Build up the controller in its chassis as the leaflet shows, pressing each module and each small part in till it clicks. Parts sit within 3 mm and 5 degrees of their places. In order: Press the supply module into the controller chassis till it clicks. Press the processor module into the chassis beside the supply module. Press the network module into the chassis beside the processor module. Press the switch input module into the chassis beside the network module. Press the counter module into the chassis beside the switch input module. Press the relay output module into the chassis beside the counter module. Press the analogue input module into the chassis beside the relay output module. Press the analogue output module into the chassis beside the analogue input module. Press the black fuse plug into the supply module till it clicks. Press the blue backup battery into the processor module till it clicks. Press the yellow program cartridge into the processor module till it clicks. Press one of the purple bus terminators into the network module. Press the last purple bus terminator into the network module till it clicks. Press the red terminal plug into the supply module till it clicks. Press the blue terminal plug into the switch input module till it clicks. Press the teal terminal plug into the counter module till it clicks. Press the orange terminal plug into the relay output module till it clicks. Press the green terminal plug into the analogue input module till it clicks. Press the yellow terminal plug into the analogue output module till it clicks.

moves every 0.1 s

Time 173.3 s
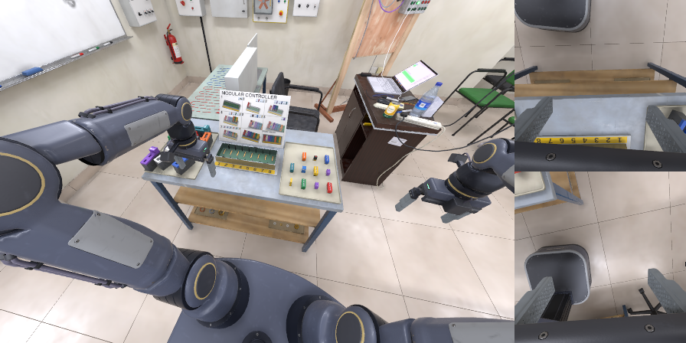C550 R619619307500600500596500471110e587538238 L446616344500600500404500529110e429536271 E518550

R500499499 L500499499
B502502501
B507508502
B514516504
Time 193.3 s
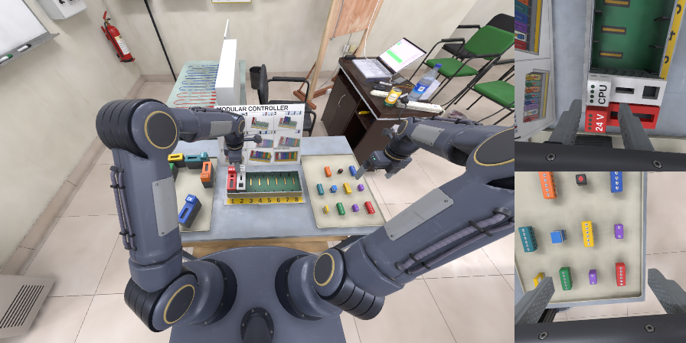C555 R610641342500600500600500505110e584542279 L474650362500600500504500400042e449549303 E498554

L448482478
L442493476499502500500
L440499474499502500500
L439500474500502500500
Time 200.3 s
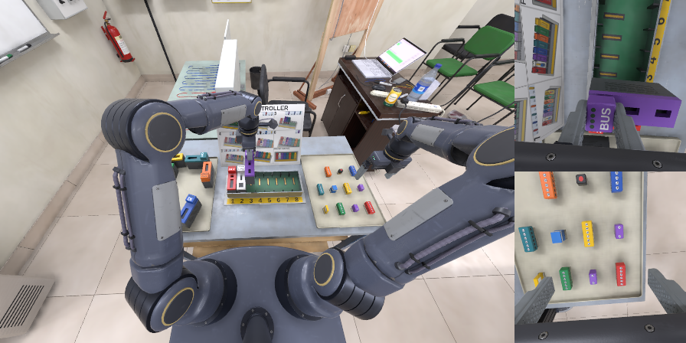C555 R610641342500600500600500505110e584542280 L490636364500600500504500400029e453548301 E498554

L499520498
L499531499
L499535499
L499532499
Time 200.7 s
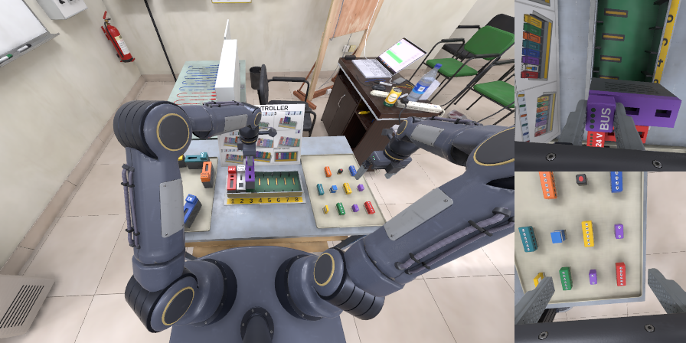C555 R610641342500600500600500505110e584542280 L490647364500600500504500400029e455551305 E498554

L499526498e500511512
L499522499e500510511
L499523499
L499524499501500500500
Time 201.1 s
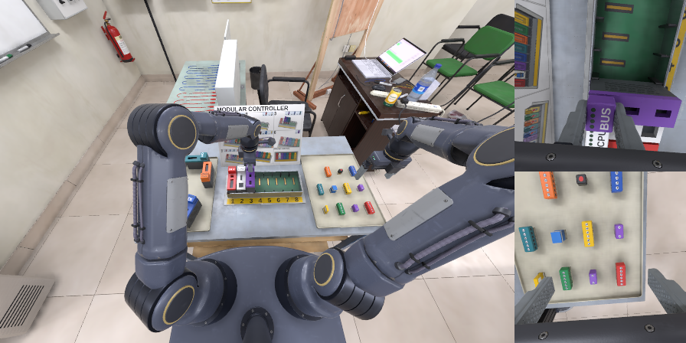C555 R610641342500600500600500505110e584542280 L490658364500600500504500400029e456555309 E498554

L499522499502500500500
L498519499
L498510499
L498504499
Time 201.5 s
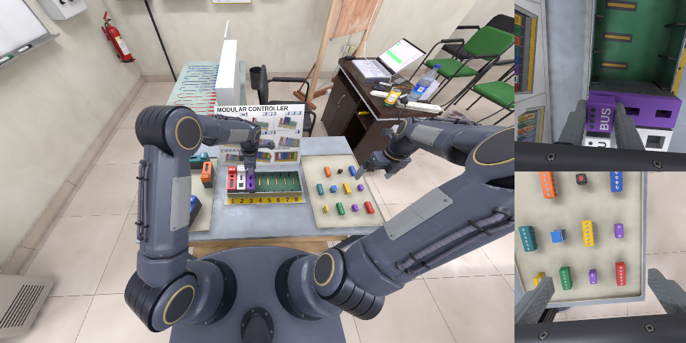C555 R610641343500600500600500505110e584542280 L490662365500600501504501400029e457557311 E498554

L498499498499500500500
L498497498
hold
hold
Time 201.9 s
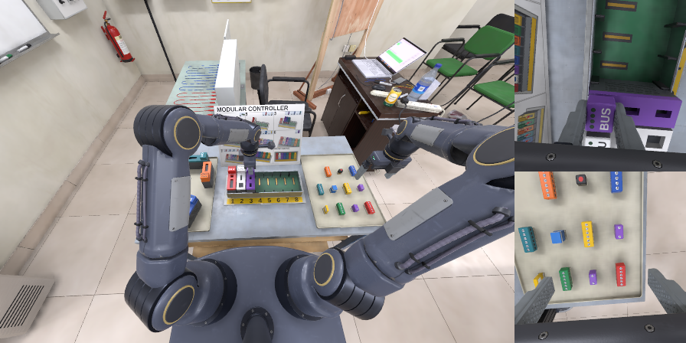C555 R610641342500600500600500505110e584542279 L490661364500600501504501400029e457556310 E498554

hold
L498498498499500500513
hold
hold
hold
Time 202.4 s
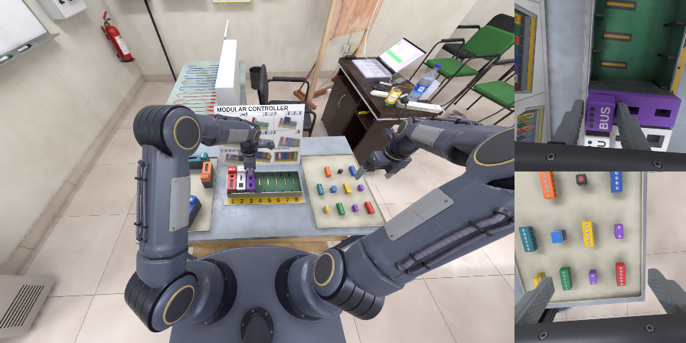C555 R610641342500600500600500505110e584542279 L490662364500600500504500400038e456556310 E498554

hold
hold
L500497499
L499483499
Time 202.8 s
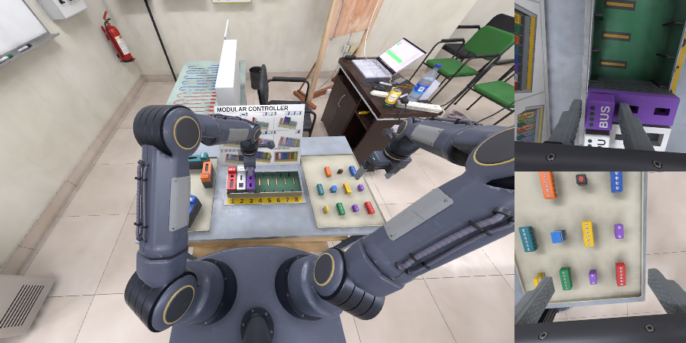C555 R610641342500600500600500505110e584542280 L490661364500600500504500400042e456556310 E498554

L496468497
L480465488501503500500
L461471476500507500500
L447484468500509500500
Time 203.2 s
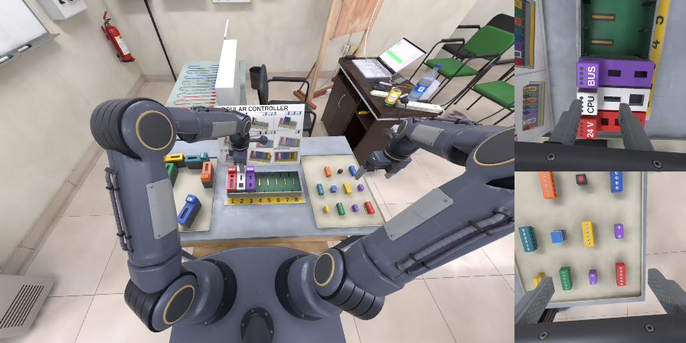C555 R610641342500600500600500505110e584542280 L480648358500600500498500400042e449548302 E498554

L442494466500508500500
L439499463500508500500
L440500463499509500500
L441500464499509500500
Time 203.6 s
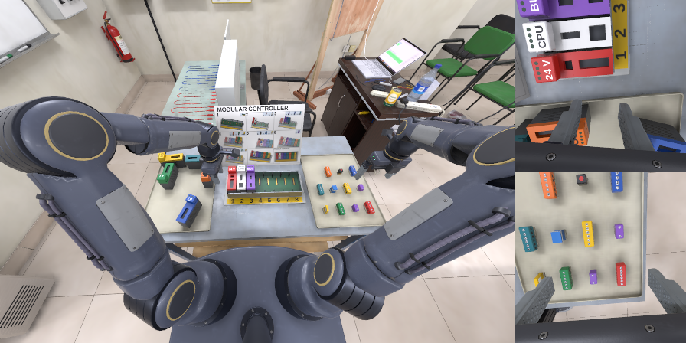C555 R610641342500600500600500505110e584542280 L456648343501600500485500401042e434540288 E498554

L441500464500508500500
L443502465500508501500
L447507467500508501500
L462515477499506500500
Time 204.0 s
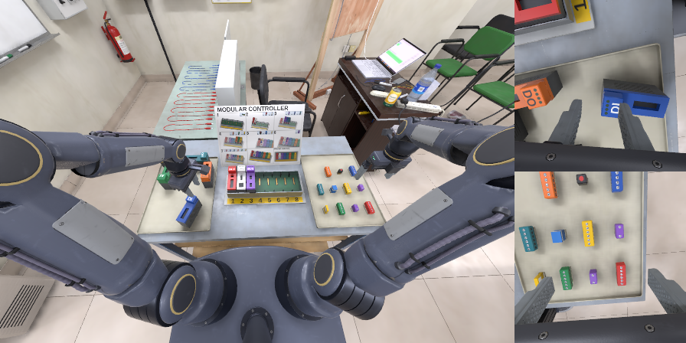C555 R610641342500600500600500505110e585542280 L434650330500600501474501403042e423537274 E498554

L477521485499505500500
L490516493
hold
hold
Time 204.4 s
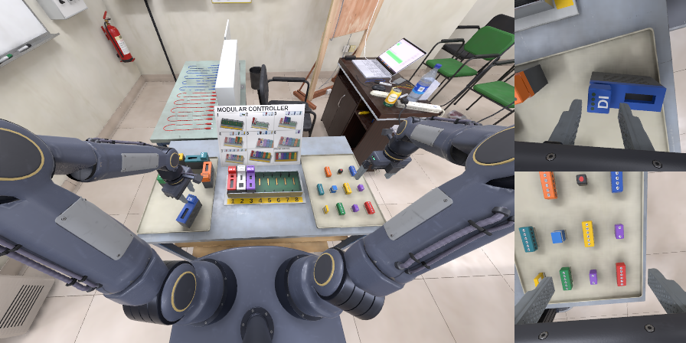C555 R610641342500600500600500505110e585542280 L430655327500600500471500404042e421538275 E498554

L500499500
L499501500
L500510500
L501520500501500500500e498507516
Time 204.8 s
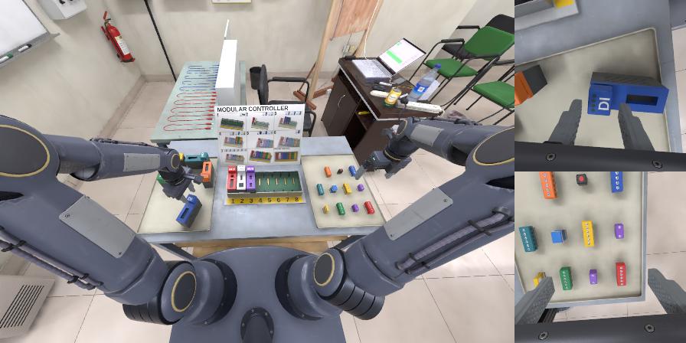C555 R610641342500600500600500505110e585542280 L430657327500600500471500404042e421538277 E498554

L501522500
L500519499500500500460
L499510499500500500460
L499504498500500500460
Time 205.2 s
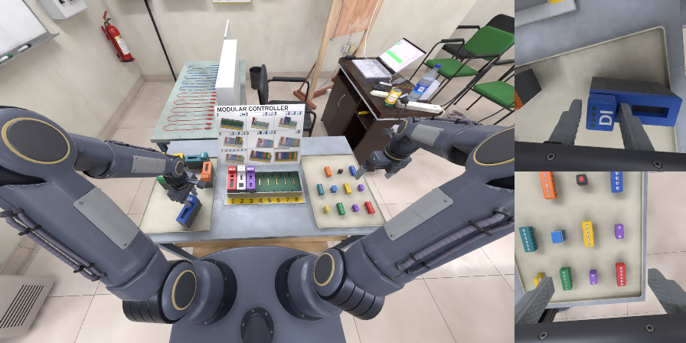C555 R610641342500600500600500505110e585542280 L430664328500600500471500404042e421541283 E498554

hold
L500499499500500500463
hold
L500497500
L500487499
